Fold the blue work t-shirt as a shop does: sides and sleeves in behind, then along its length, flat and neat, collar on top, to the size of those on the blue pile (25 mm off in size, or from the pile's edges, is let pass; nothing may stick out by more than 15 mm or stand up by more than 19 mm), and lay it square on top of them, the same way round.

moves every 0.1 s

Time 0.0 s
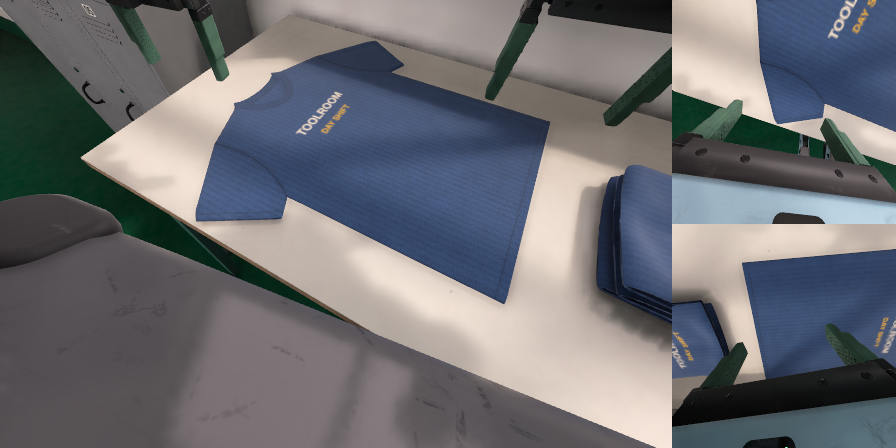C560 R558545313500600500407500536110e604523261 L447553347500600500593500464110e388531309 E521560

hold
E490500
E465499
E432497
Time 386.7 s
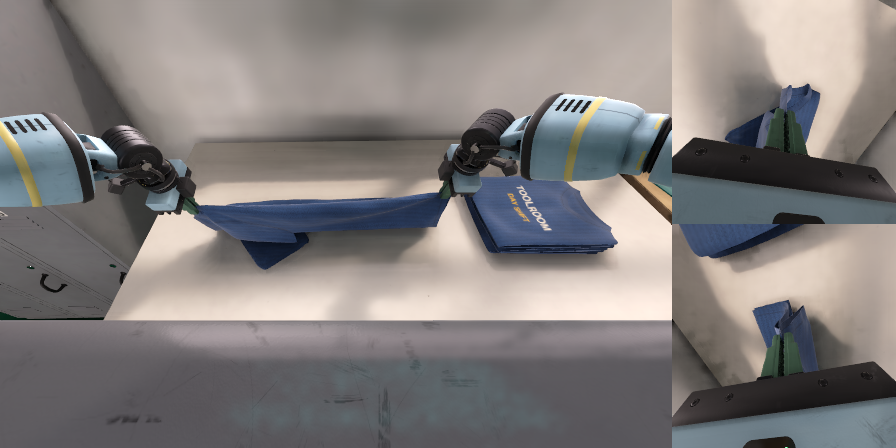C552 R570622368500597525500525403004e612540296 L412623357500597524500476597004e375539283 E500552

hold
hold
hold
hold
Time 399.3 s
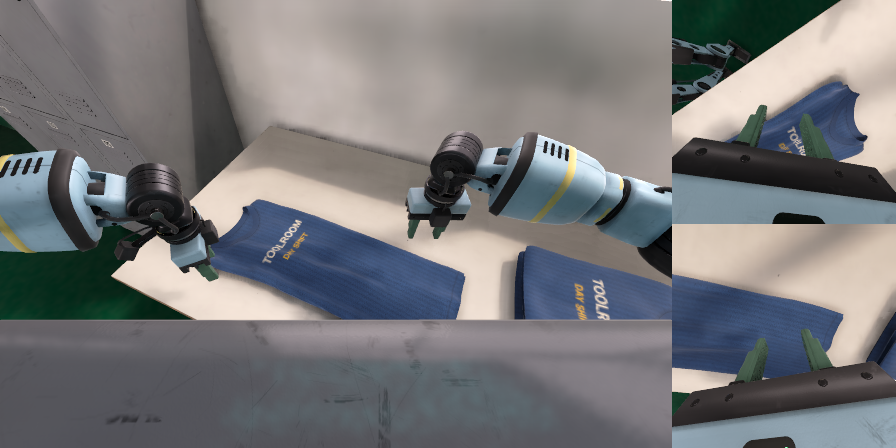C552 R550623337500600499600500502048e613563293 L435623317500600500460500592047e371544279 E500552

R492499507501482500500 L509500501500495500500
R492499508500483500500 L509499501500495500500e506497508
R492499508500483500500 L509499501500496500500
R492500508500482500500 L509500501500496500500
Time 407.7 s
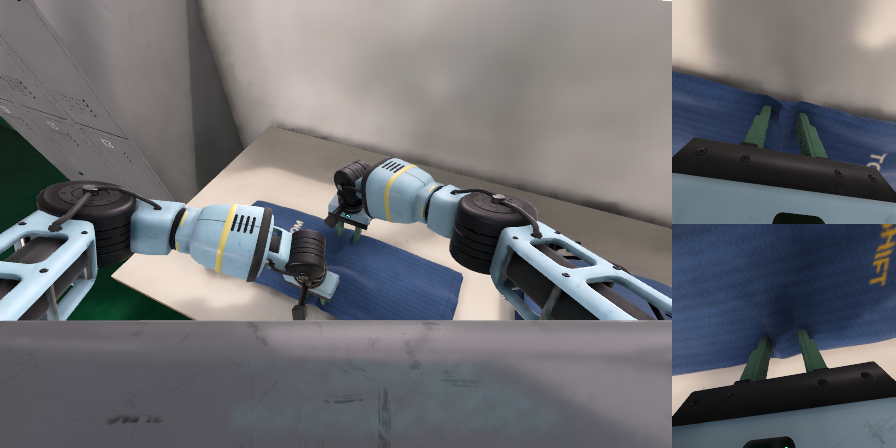C552 R509656359498600495409500541039e556575305 L489656313502600505409500541036e417569305 E500552

R500503499500500500492 L500503500500500500496
L499503501500500500490
hold
L499503500500500500503
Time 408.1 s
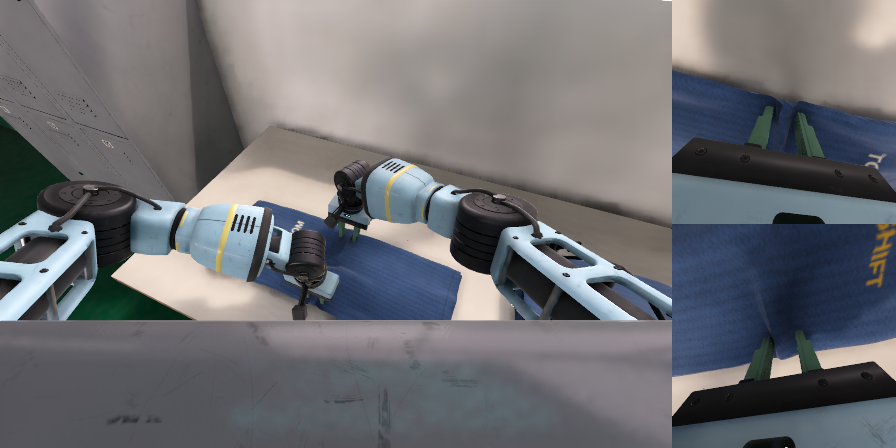C552 R509656359498600495409500541032e556575305 L489656313502600505409500541031e417569305 E500552

R501503500500500500495 L500503500500500500496
hold
R500504500
L499504500
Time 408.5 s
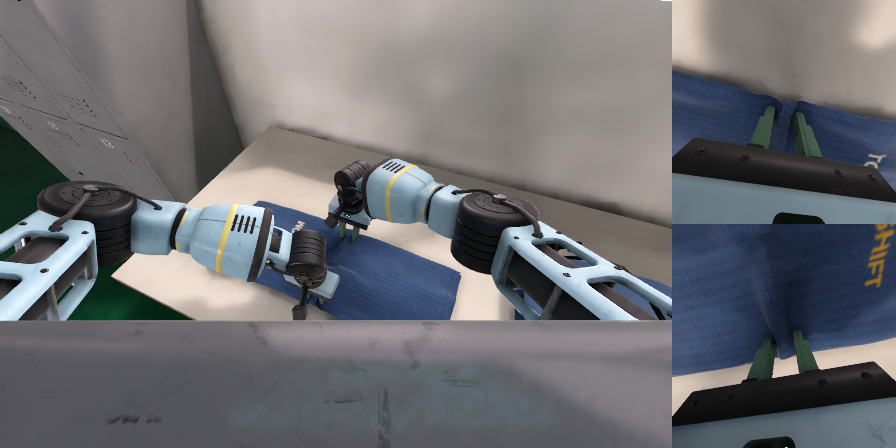C552 R509656359498600496409500541027e556575305 L489656313502600505409500541027e417569305 E500552

R500503499500500500493 L499504500500500500492
hold
R501503500499500500494 L499503501500500500494
hold
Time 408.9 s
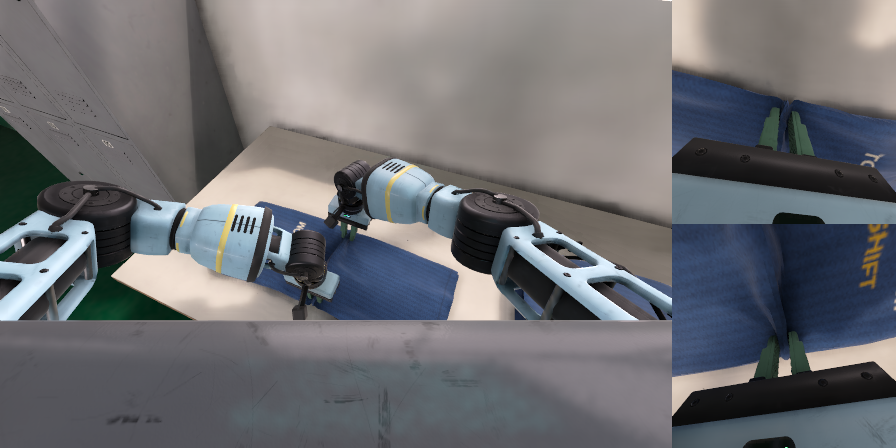C552 R509656359498600495409500541015e556575305 L489656313502600505409500542014e416569305 E500552

R500504500500500500493 L499504500500500500493
R500504500500500500493 L499503500500500500493
hold
R501503499
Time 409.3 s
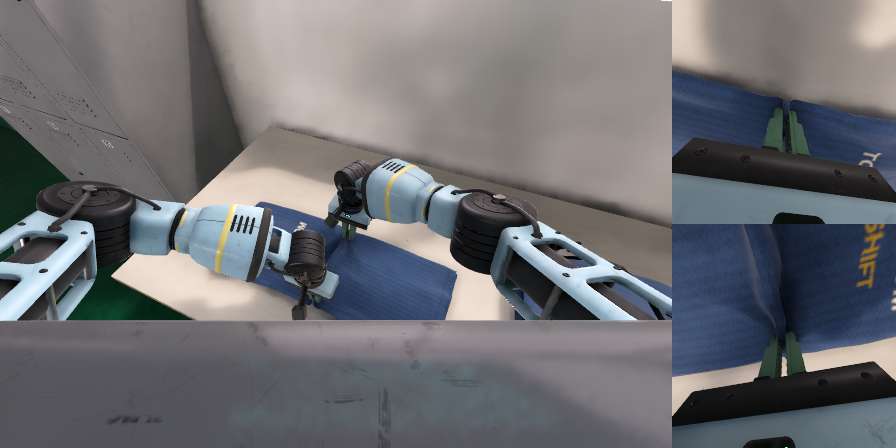C552 R509656359498600495409500541008e556575305 L489656313503600505409500542006e416569305 E500552

L499504500
hold
R500504500
hold
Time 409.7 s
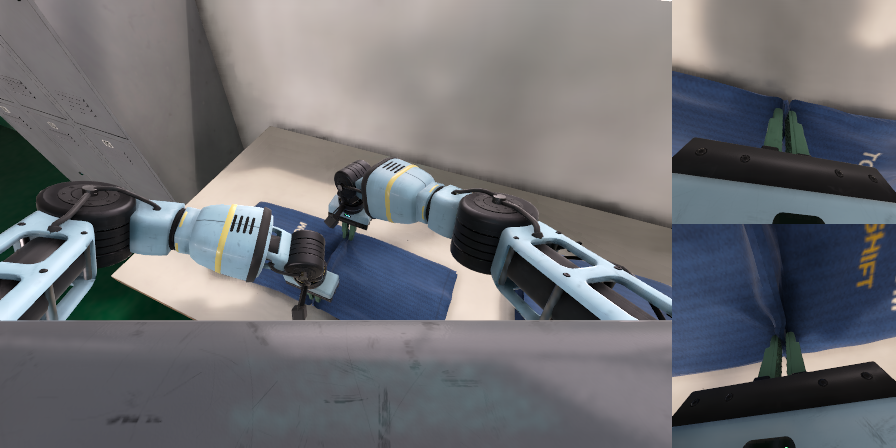C552 R509656359498600495409500541008e556575305 L489656313503600505409500542006e416570305 E500552

hold
hold
hold
hold
hold
R500503500
hold
hold
hold
hold
hold
hold
R500504499
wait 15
R501503500
hold
R500504500
L499503500
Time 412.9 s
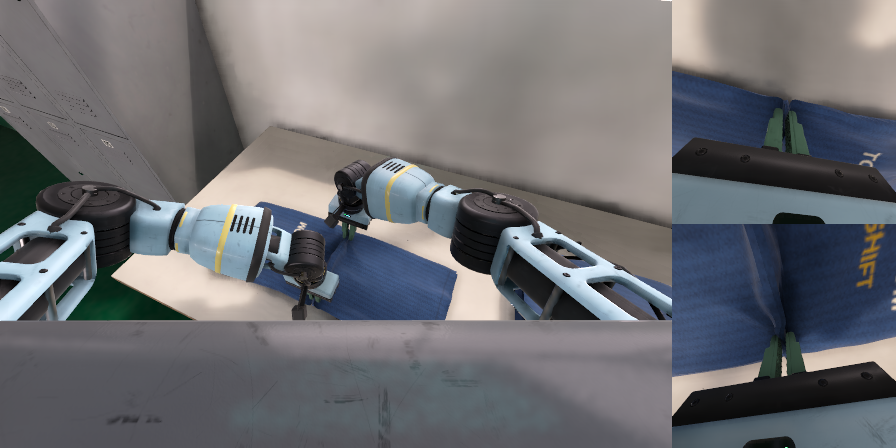C552 R509656359498600495409500541008e556575305 L489656313503600505409500542006e416570305 E500552

hold
hold
L500504500
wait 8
R500503499
L499503500
hold
hold
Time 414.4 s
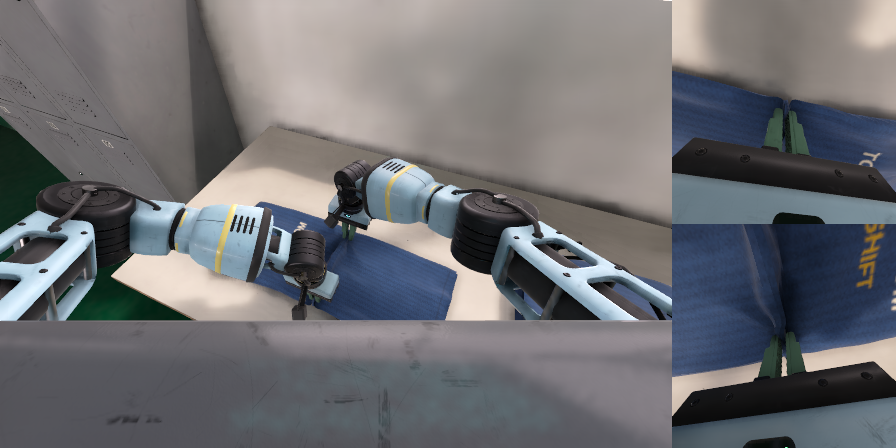C552 R509656359498600495409500541008e556575305 L489656313503600505409500542006e416569305 E500552

R501504500
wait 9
R500499499 L499499500
R500495499 L499495500499499501500
R501492500 L500492501
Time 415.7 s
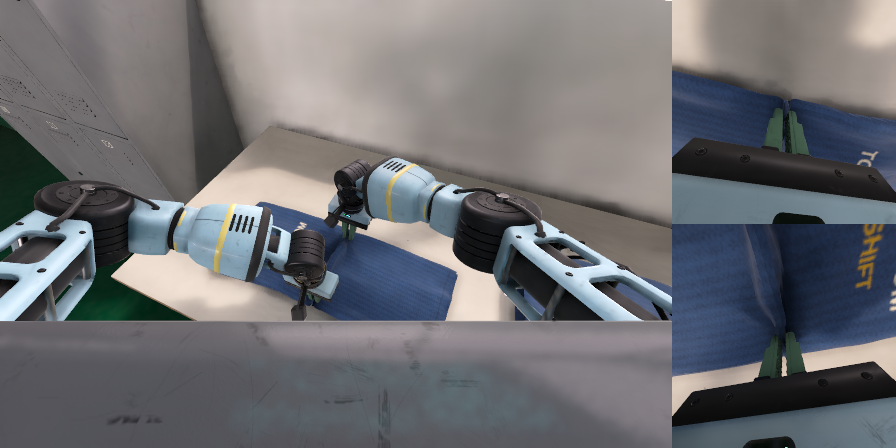C552 R509655358498600495409500541008e557574305 L488655313502600505409500541006e416569305 E500552

R501489501 L501490500
R500489500 L500490499
R499490499 L500489499
R500487500 L500486500
